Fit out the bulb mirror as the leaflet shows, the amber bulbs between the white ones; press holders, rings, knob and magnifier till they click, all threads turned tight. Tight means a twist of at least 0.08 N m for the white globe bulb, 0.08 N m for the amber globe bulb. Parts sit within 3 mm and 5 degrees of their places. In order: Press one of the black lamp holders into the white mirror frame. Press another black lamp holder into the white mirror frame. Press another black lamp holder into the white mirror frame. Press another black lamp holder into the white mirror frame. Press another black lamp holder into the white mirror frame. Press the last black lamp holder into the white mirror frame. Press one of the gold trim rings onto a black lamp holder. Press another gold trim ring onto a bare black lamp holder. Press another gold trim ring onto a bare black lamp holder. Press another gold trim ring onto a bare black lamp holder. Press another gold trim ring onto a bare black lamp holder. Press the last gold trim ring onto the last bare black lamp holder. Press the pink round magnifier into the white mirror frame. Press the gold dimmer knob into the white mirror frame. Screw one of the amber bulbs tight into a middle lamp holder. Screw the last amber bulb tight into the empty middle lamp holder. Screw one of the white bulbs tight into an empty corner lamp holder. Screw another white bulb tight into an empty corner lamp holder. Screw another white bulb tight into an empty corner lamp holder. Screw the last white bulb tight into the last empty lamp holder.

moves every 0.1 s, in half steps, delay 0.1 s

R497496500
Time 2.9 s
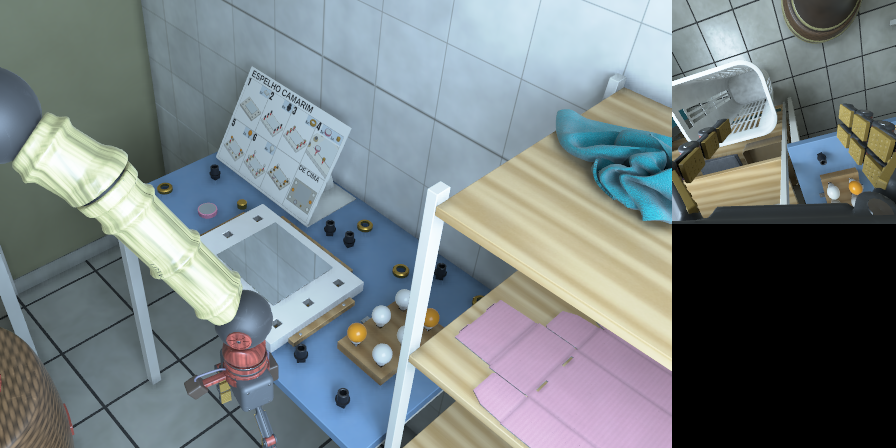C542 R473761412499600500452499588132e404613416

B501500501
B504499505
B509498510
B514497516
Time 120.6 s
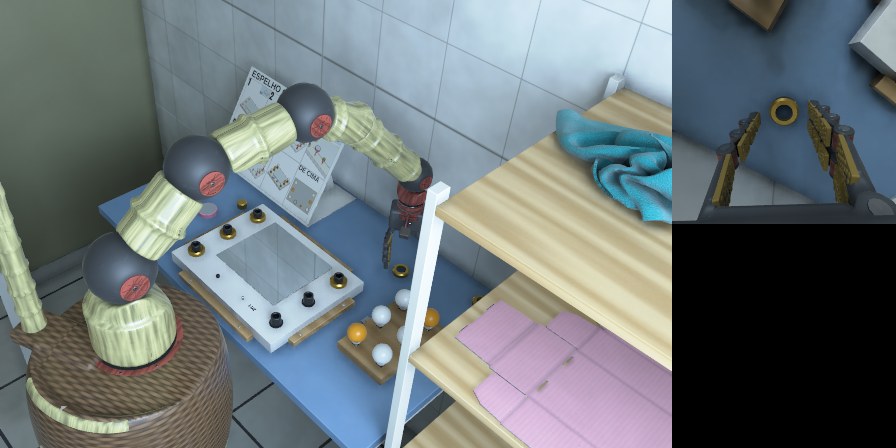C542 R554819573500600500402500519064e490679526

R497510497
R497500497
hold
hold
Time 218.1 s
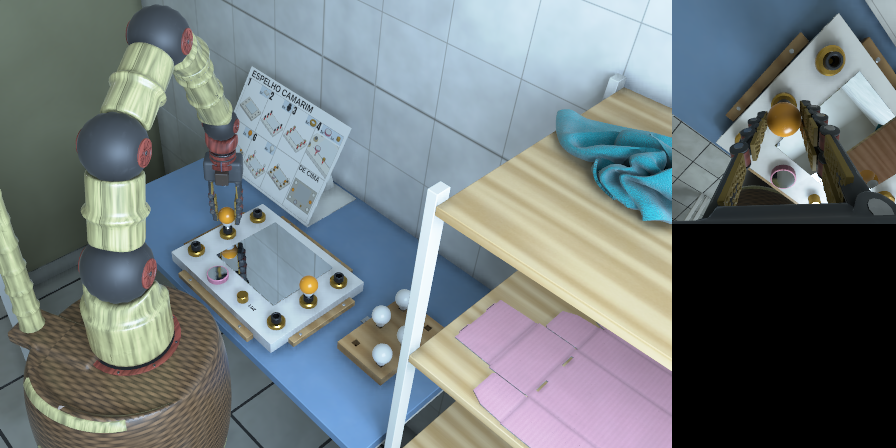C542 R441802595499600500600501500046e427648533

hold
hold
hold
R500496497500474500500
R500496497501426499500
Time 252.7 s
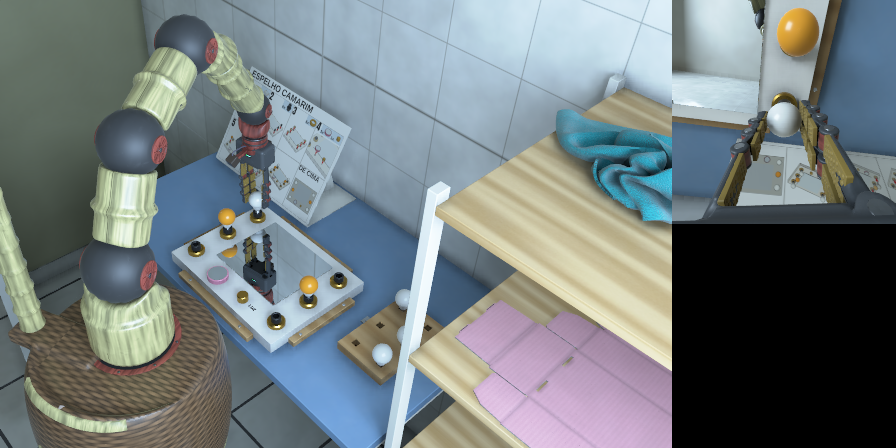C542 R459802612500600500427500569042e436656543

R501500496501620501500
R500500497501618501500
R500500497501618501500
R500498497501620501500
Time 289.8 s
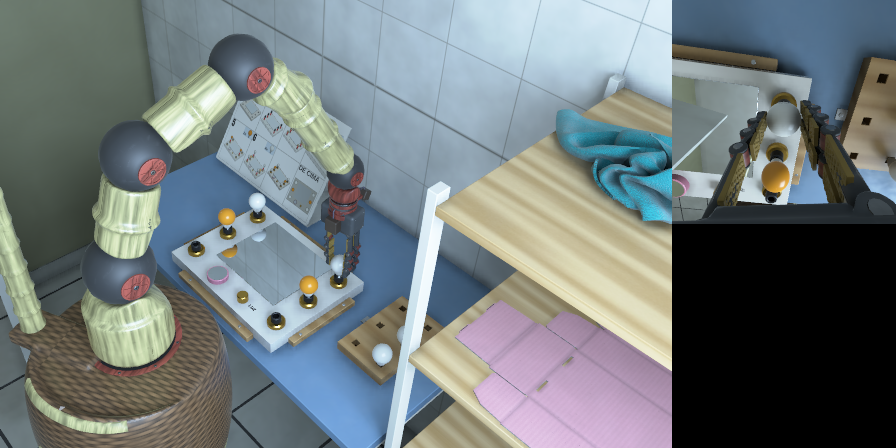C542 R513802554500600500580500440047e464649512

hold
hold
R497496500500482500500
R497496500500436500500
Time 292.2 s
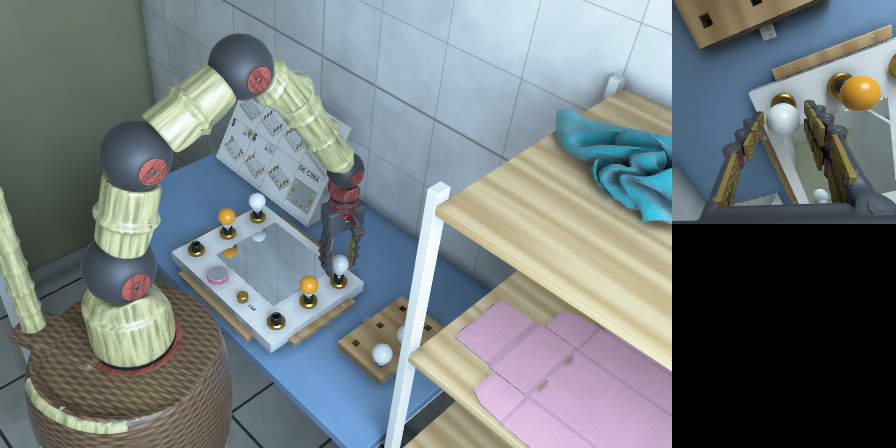C542 R513801554500600499415499447054e464649512

R497496497501382499500
R497496497499380499500
R499496499499380499500
R499496501500380500500
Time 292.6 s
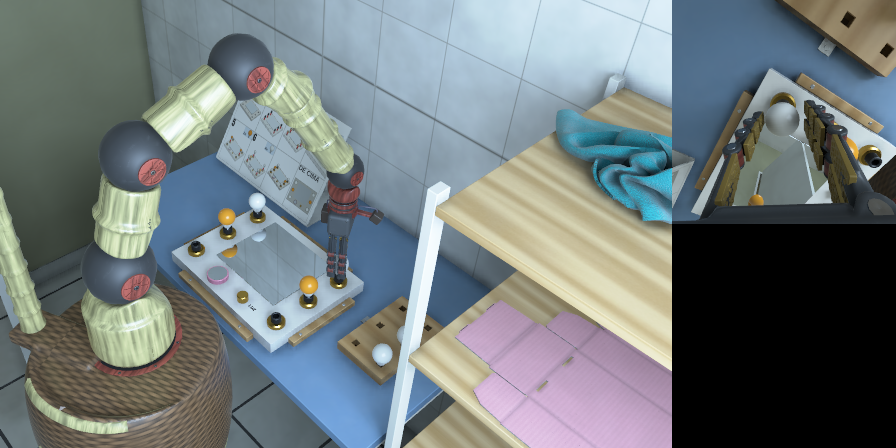C542 R513801553500600500488500401054e464649512

R497498500500400500500
R497498497500446500500
R497496497500484500500
hold
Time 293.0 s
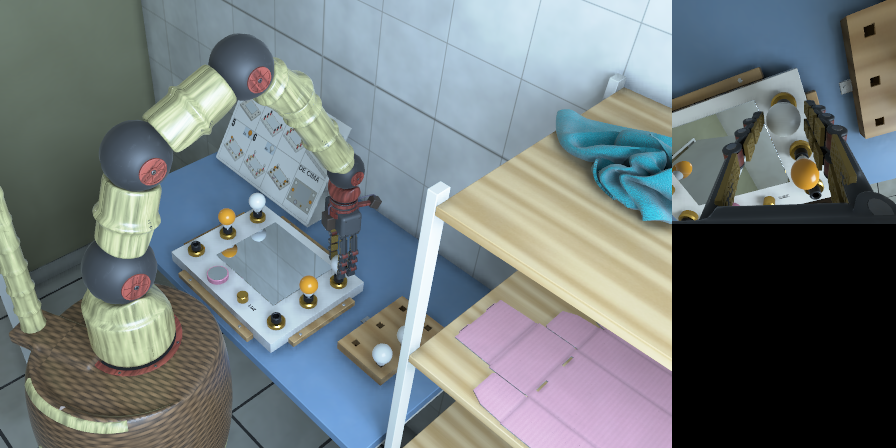C542 R513802554500600500545500411054e464649512

hold
R497498500501500499485
hold
hold
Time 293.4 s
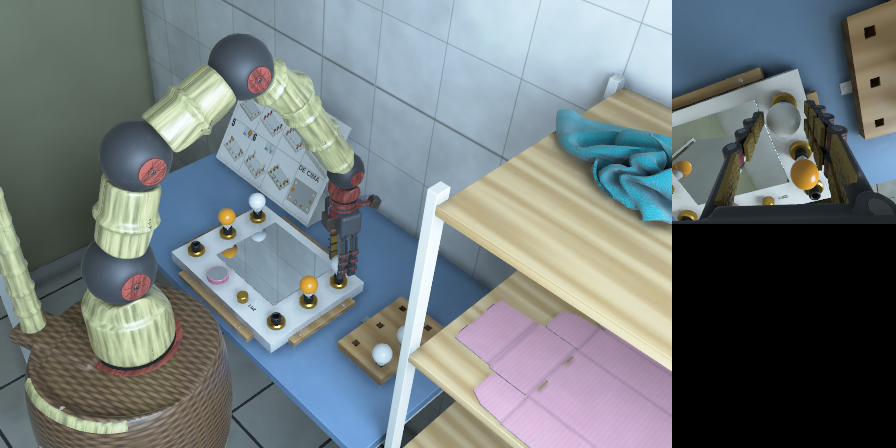C542 R513802554500600500545500411054e464649512

hold
hold
hold
hold
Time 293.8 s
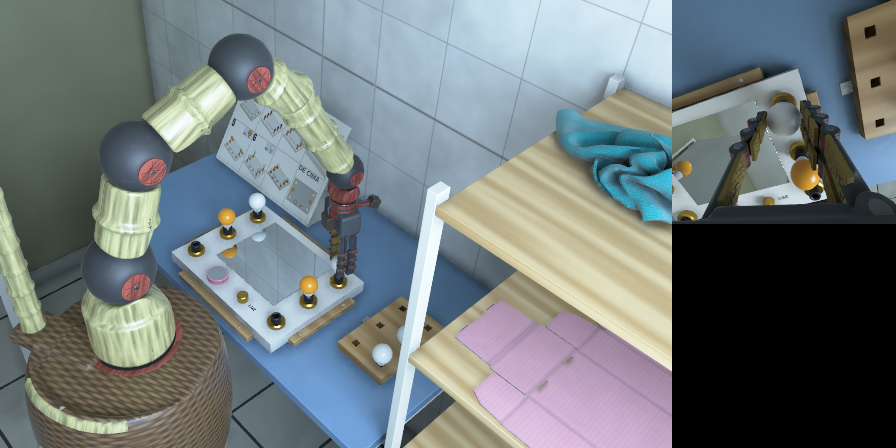C542 R513802554500600500545500411043e464649512

hold
R499496499500520500500
R499498499500564500500
R499498499500602500500
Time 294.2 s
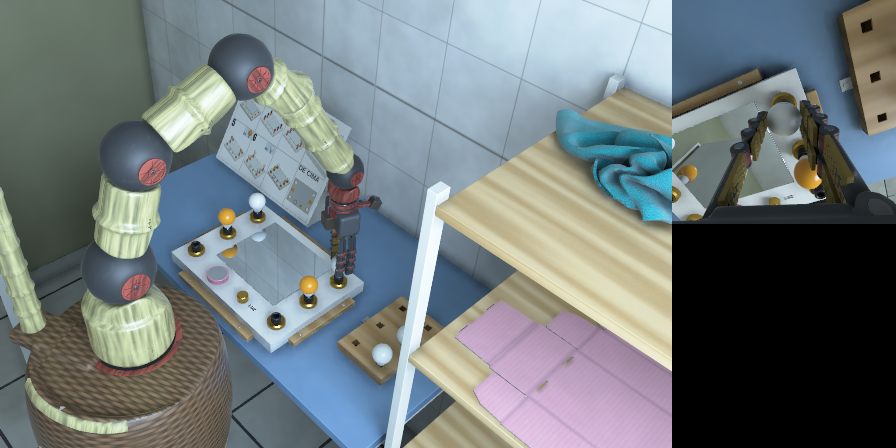C542 R513802554500600500525500403042e464649512

R497498497500618500500
R497498497500620500500
R497498497501620501500
R497498497501620501500
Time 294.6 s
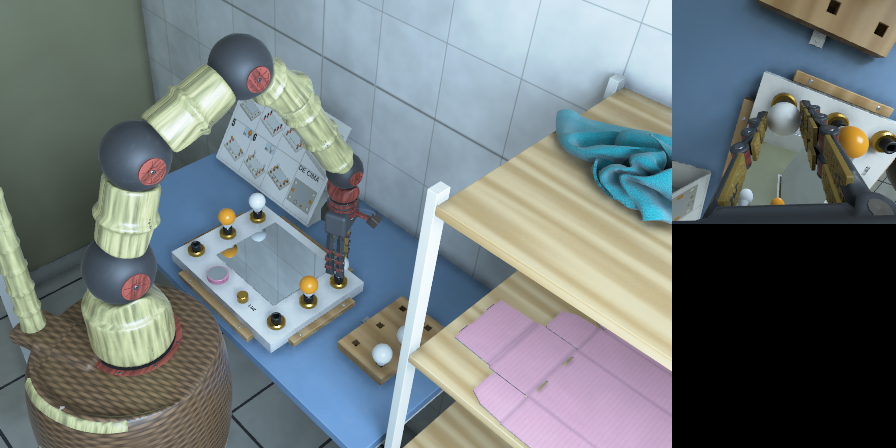C542 R513802554500600500450500414042e464649512

R497498497501620501500
R499498499500618500500
R499498499499618501500
R497498497501620501500
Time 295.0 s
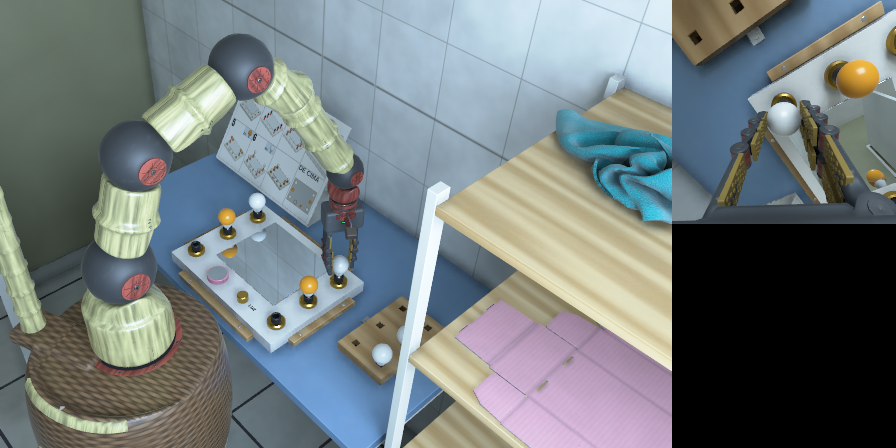C542 R513802554500600500401500485042e464649512

R497498497503620500500
R497498497500620500500
R497498497500620500500
R497498497500620500500
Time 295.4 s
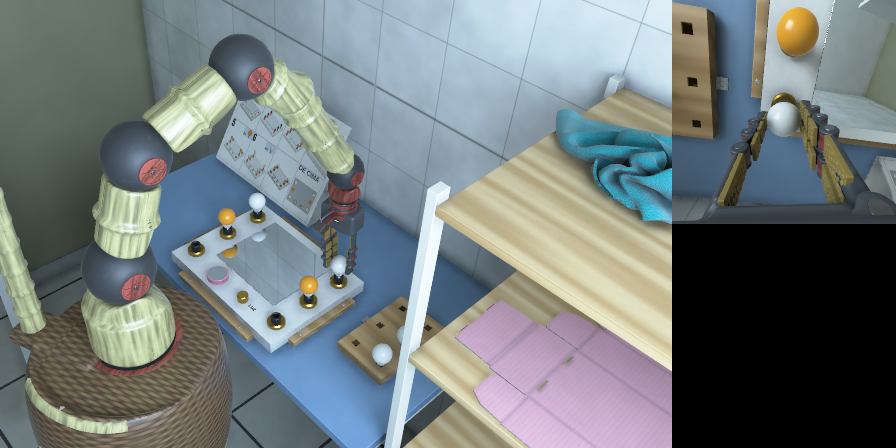C542 R513802554500600500427500568042e464649512

R497498497501620501500
R497498497501620501500
R496498499500618500500
R497498500500618500500
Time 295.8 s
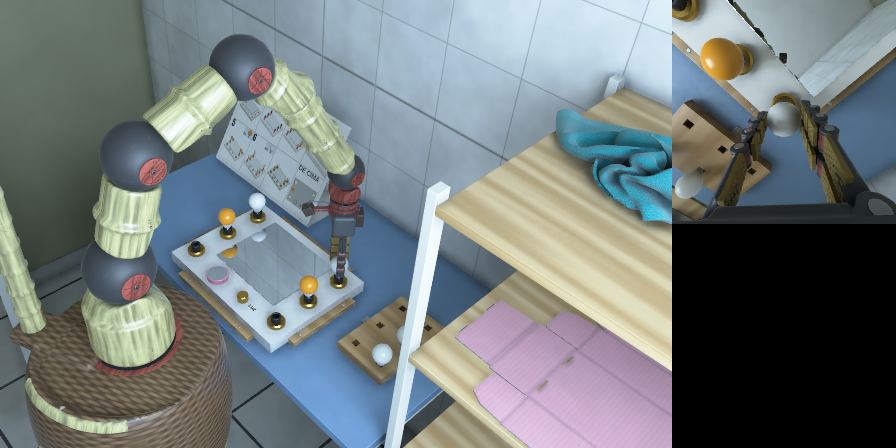C542 R513802554499600500508500600042e464649512

R497498500500620500500
R499498499500620500500
R497498497500620500500
R496498499500620500500
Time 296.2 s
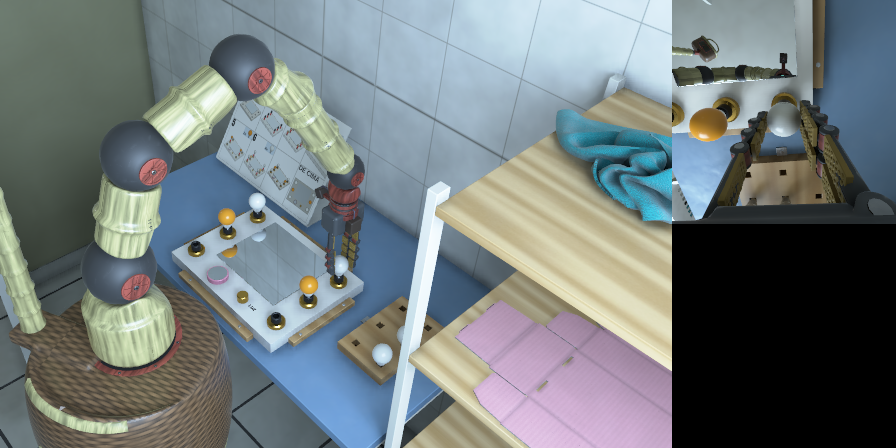C542 R513802554500600500583501556042e464650513

R497498500501620499500
R499498499501618501500
R499498499501620501500
R499498499500602500500
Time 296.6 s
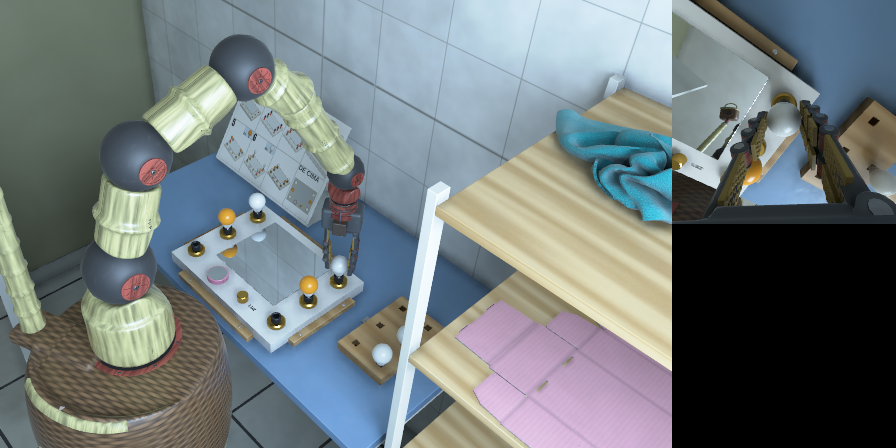C542 R513802554499600500596501471042e464650512

R497498500499554499500
hold
R499498499501502499500
hold
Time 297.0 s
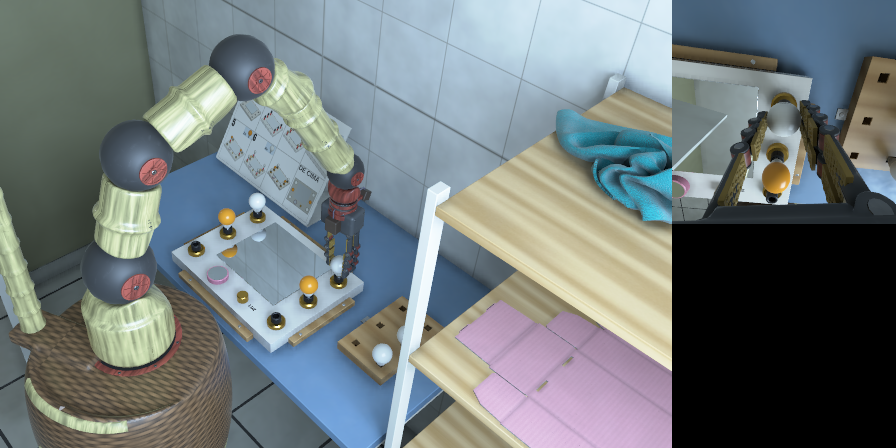C542 R513802554500600500579500439042e464650513

hold
R499498499500500500512
hold
hold
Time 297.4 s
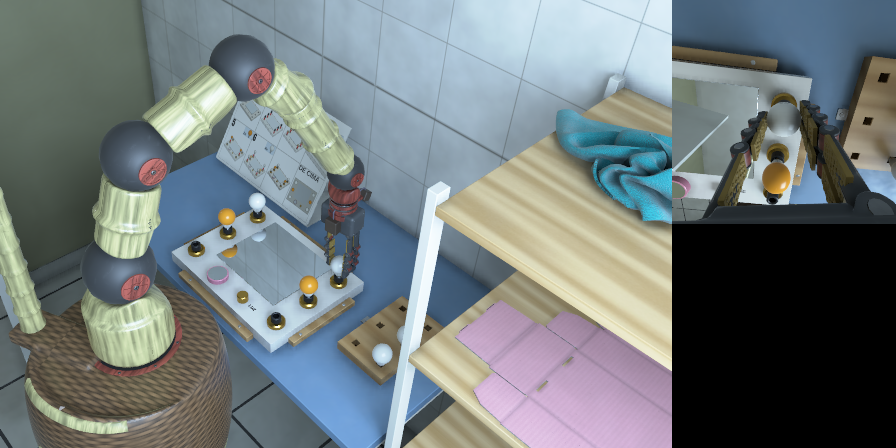C542 R513802554500600500579501439042e464650512

hold
hold
hold
R496496499499482499500
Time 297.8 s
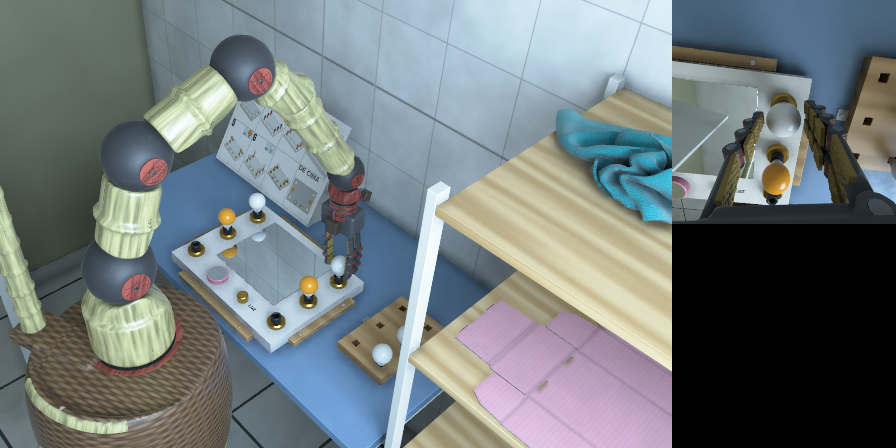C542 R513802554500600500579501439055e464650512

R496496499499440499500
R497496500500406500500
R499496499500392500500
R499496499500390500500
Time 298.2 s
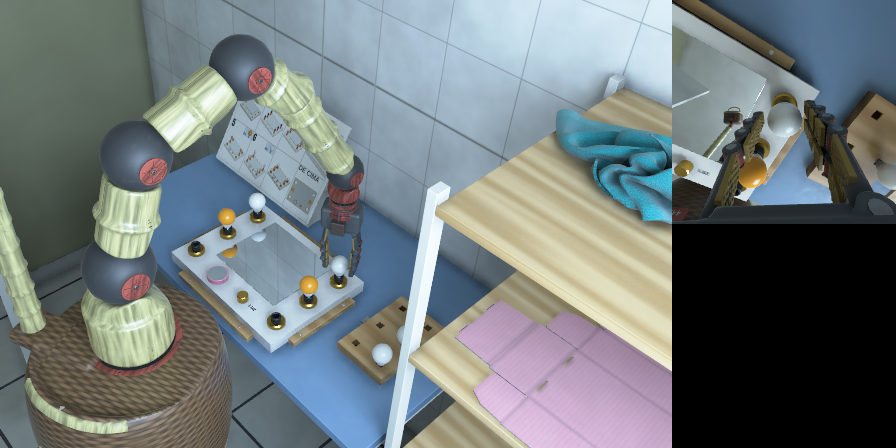C542 R513802554500600500599500484055e464650513

R499496499500390500500
R499496499500390500500
R497496497500390500500
R497496497499390499500
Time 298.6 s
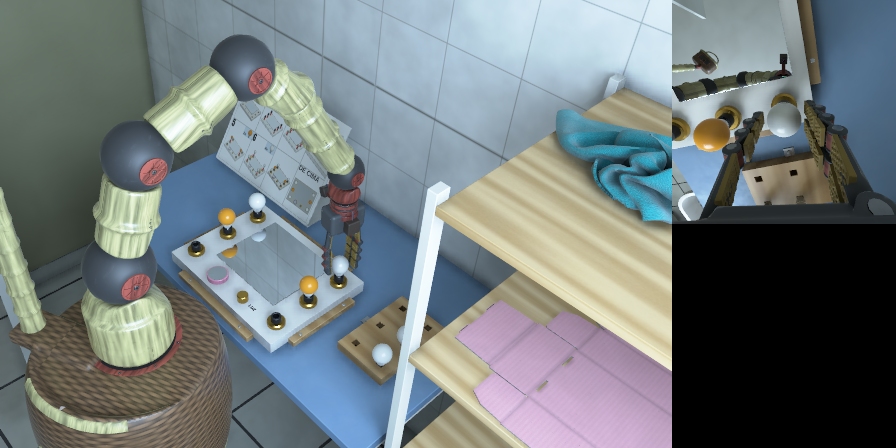C542 R513802554499600500572501570055e464650512

R497496497500390497500
R497496500500390500500
R497496500500390500500
R499496499500390500500
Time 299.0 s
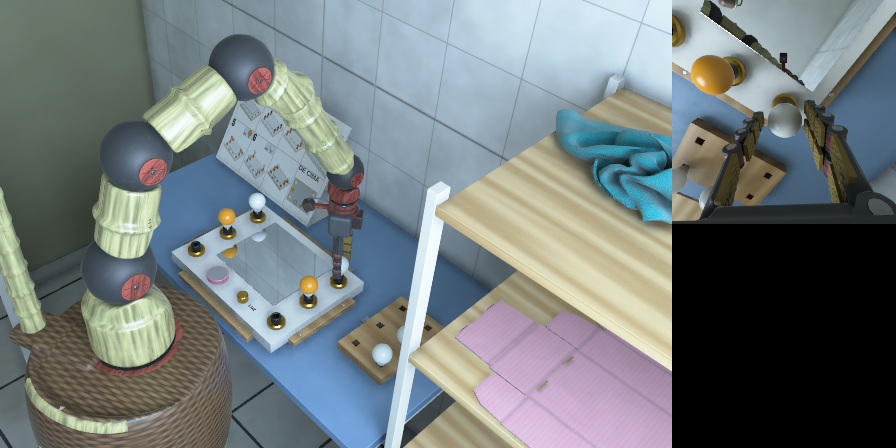C542 R513802554500600500507500600055e464650512

R497496497499390499500
R499496499499390499500
R497498500500390500500
R499498499500390500500
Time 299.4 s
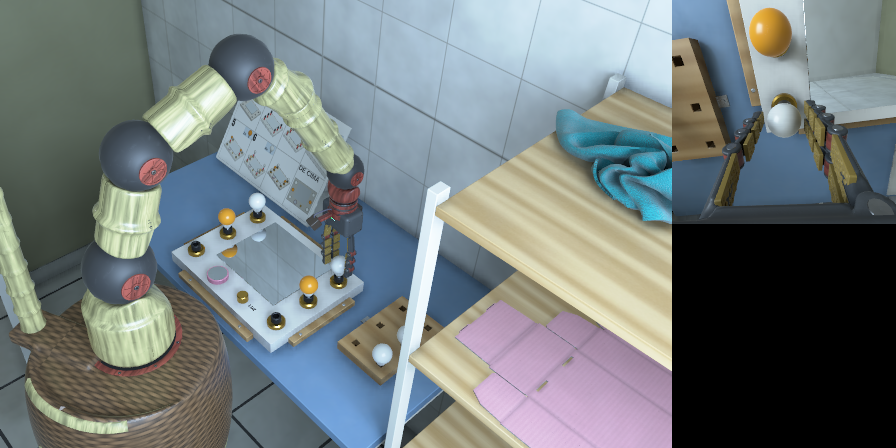C542 R513802554500600500432500573055e464650513

R499496499500390500500
R499496499499390499500
R499496499500390497500
R496498499500390500500
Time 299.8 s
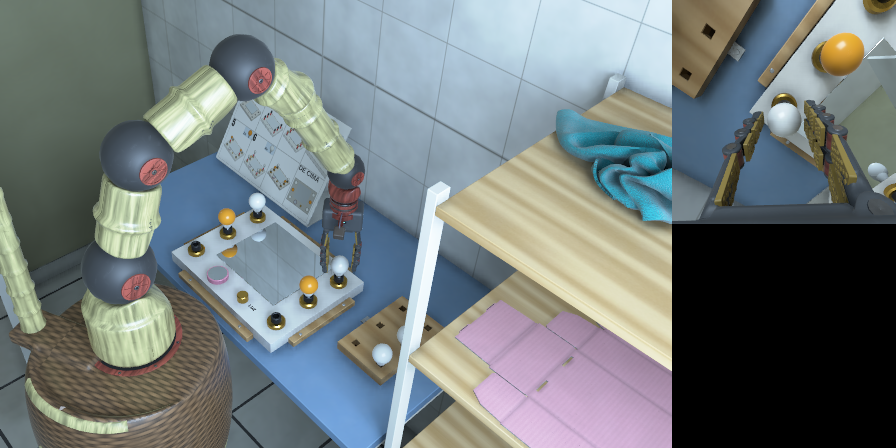C542 R513802554500600499400500499055e464650513

R496496499500390500500
R499496499500390500500
R499496499499390499500
R499498499500408497500
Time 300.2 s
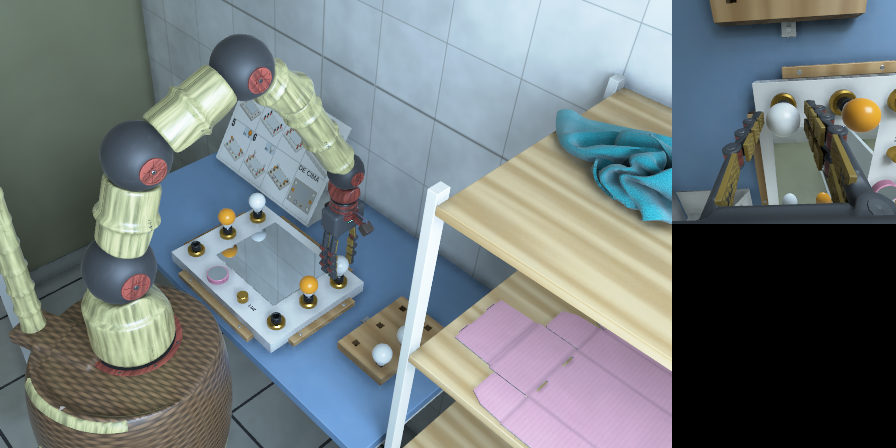C542 R513802554500600500433499426055e464650512

R496496499501450499500
R496496499
hold
R499496499500500500500
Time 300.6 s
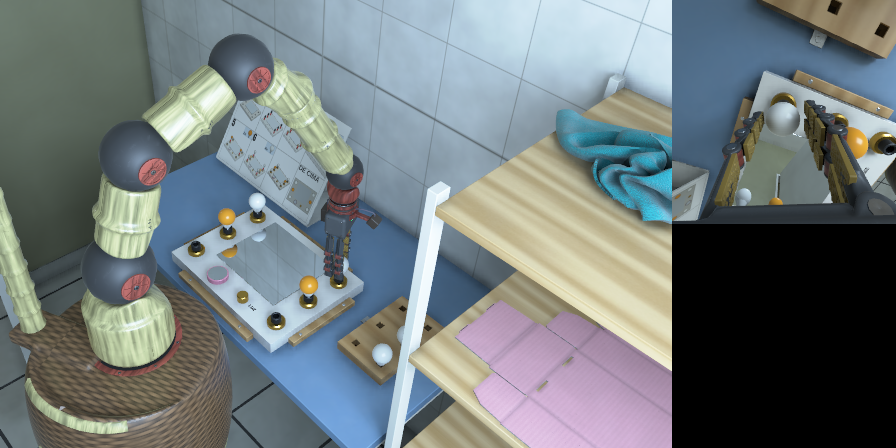C542 R513802554500600500460500408055e464649512

R499496499
hold
R499498499500500500484
hold
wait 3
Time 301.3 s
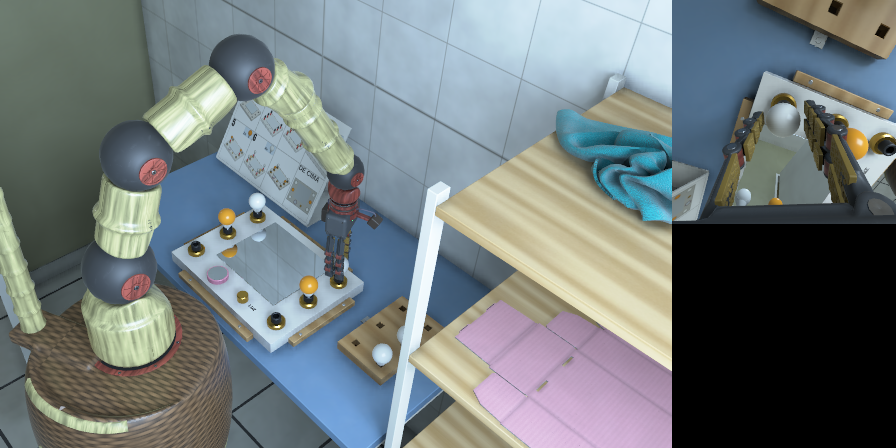C542 R513802554500600500461500408052e464650512

hold
R496496499
hold
R496496499500520500495
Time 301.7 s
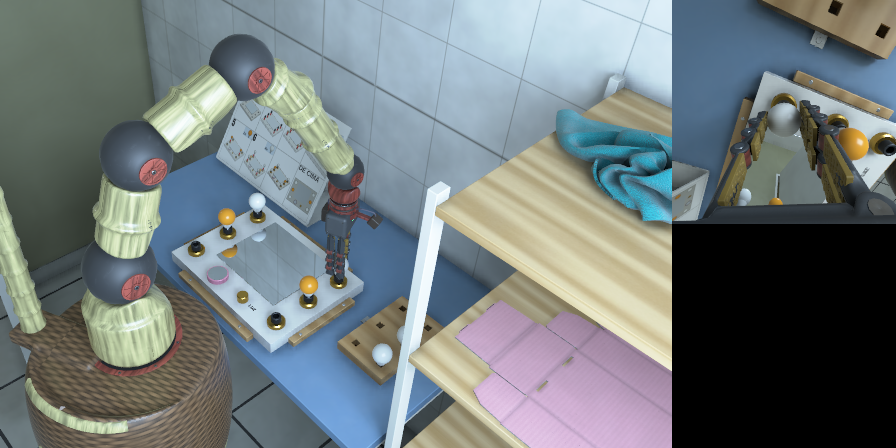C542 R513802554500600500461500408042e464649512

R496498499500566500500
R497500497500602500500
R499500499501616501500
R499500499501618501500
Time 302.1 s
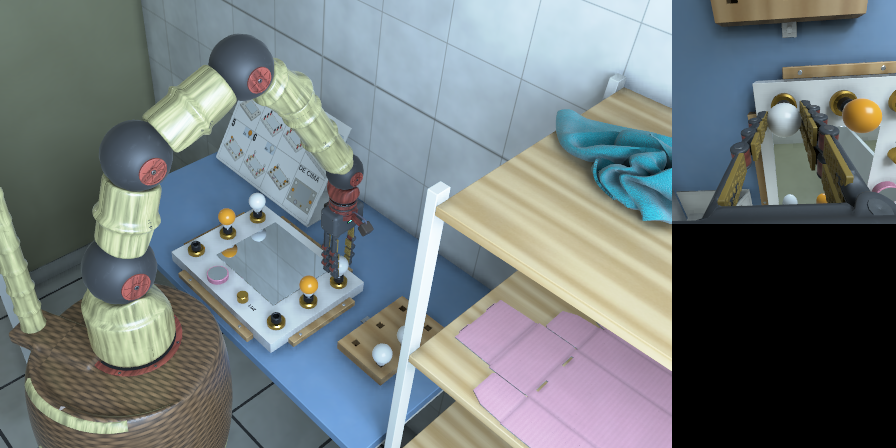C542 R513802554500600500419500441042e464649513

R499500499501620501500
R497500500500620500500
R497500500500618500500
R499500499501618501500
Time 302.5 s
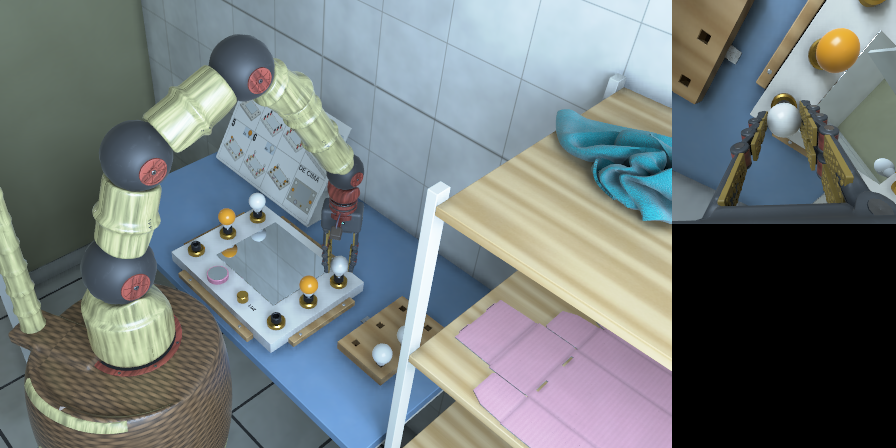C542 R513802554500600499404500526042e464650513

R497500497501620501500
R497500497500620500500
R497498497500620500500
R497498497501620501500
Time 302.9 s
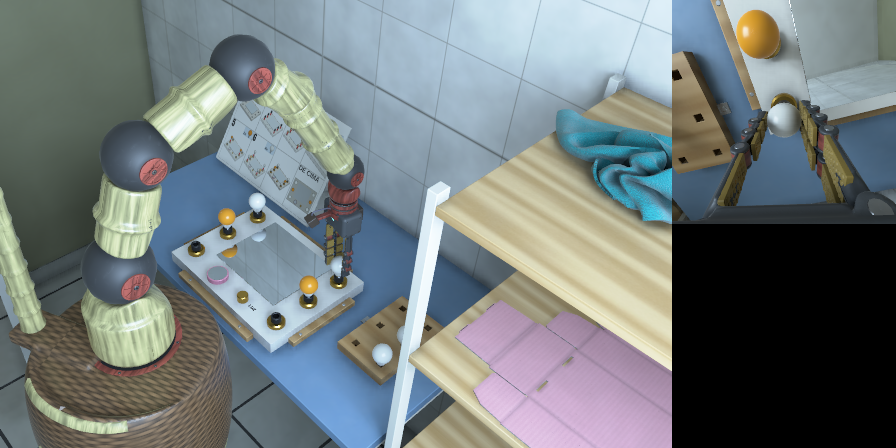C542 R513802554500600499460500592042e464650513

R497498497501618501500
R497498497500618500500
R497498497500620500500
R497498497500620500500
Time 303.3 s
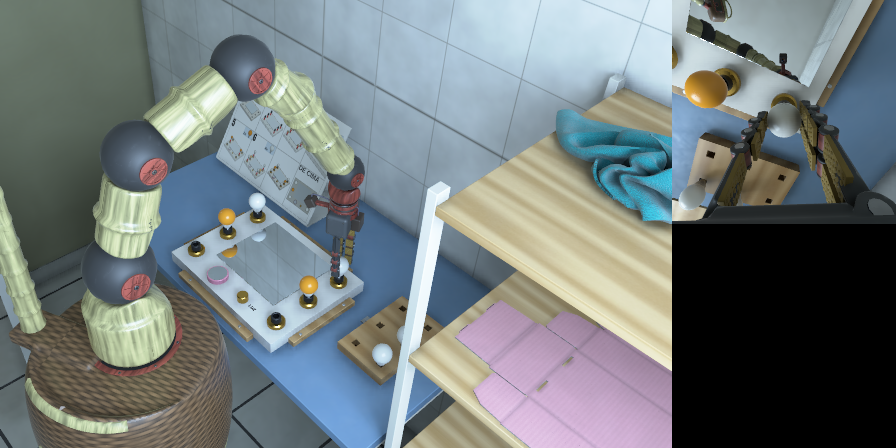C542 R513803554500600500546500589042e464650513

R497498497500618500500
R497498497500608500500
R499498499500584500500
R499498499500566500500
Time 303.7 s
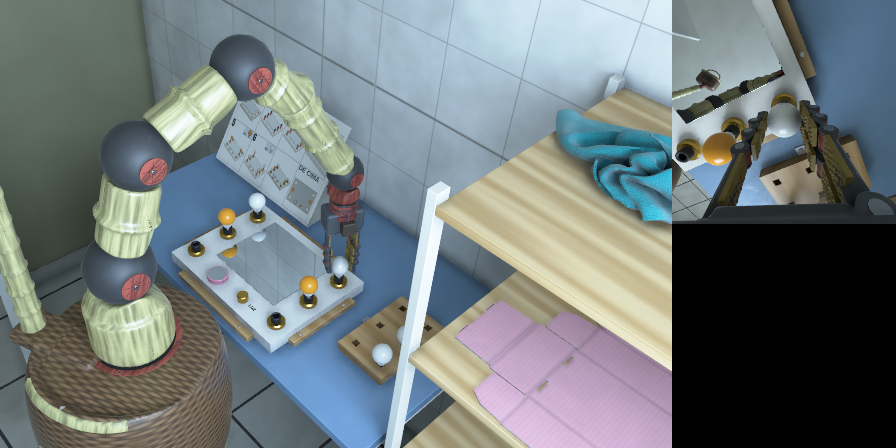C542 R513803554500600500597500526042e464650512

R499498499500558500500
R497498497500548500500
R499498499500526500500
R497498500
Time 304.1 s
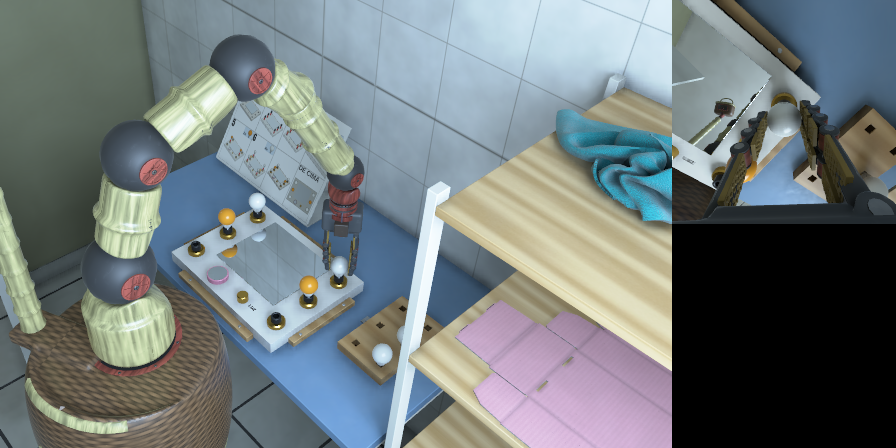C542 R513803554500600500599500489042e464650513

hold
hold
R499498499500502500522
hold
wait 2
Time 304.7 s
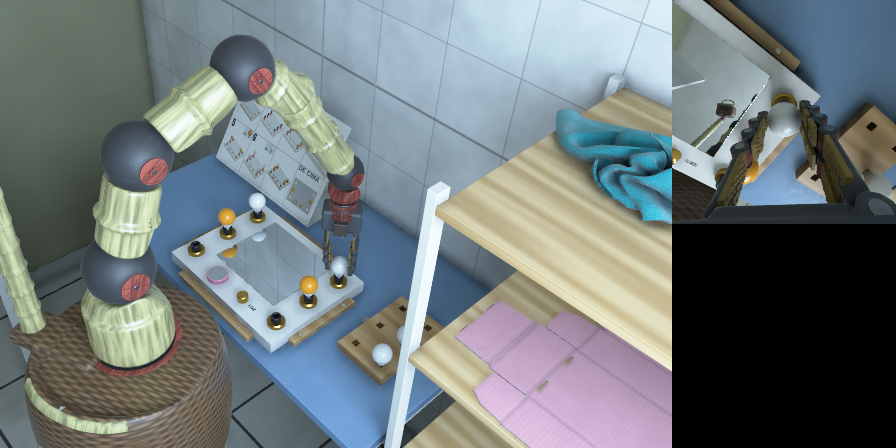C542 R513803554500600500599500488042e464650513

hold
hold
hold
hold
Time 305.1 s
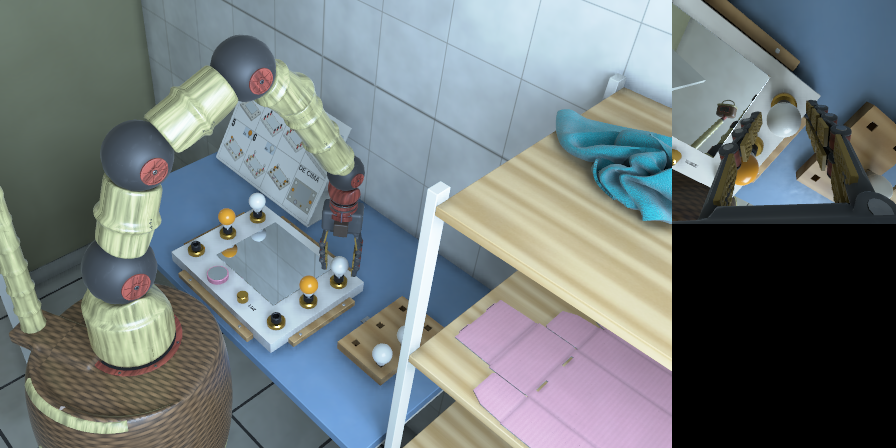C542 R513803554500600500599500487064e465650513

hold
hold
R497476500501496499500
R499456499501492499500
R501446493500492500500
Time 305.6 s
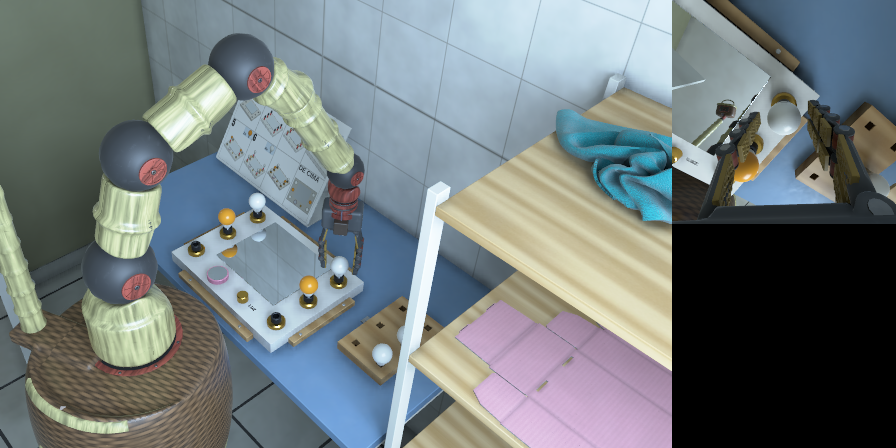C542 R513800554500600500599500489064e464649512

R506450484500492500500
R528462466500492500500
R548476441499492501500
R562488423499492501500
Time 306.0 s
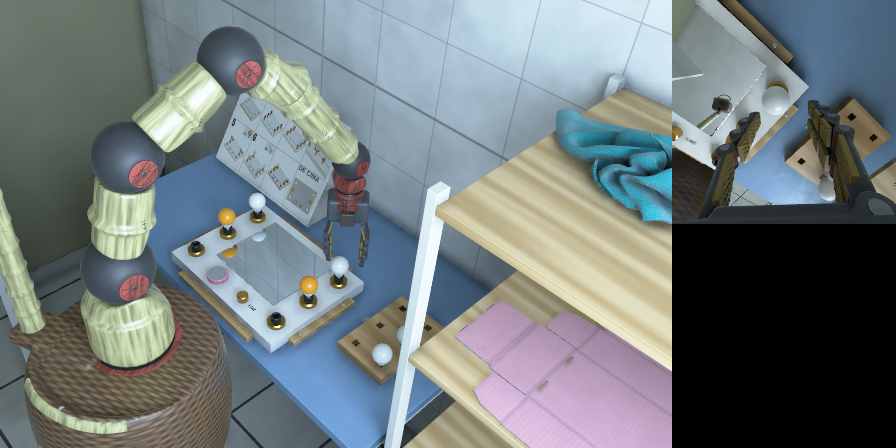C542 R518791548500600500600500495064e461644507

R567494418500490500500
R567498418499490499500
R566502419499492499500
R566504419499492499500
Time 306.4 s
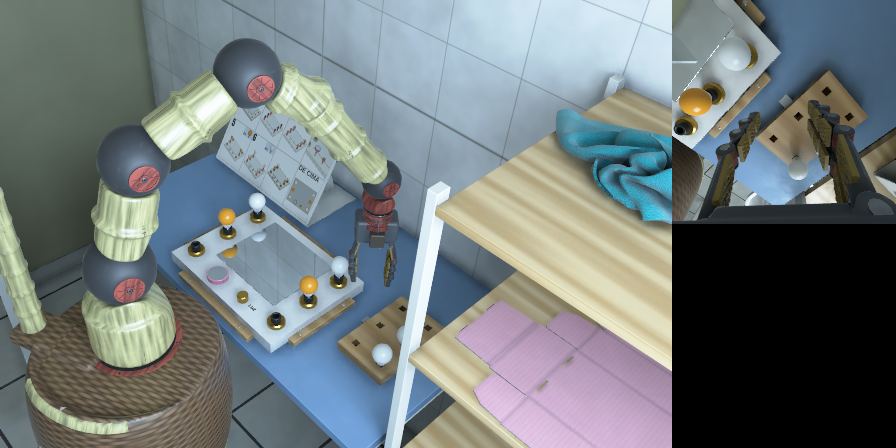C542 R532791531499600501600501502064e468644499

R566506419499492499500
R563510422497492497500
R556512429497492497500
R541512446500492497500
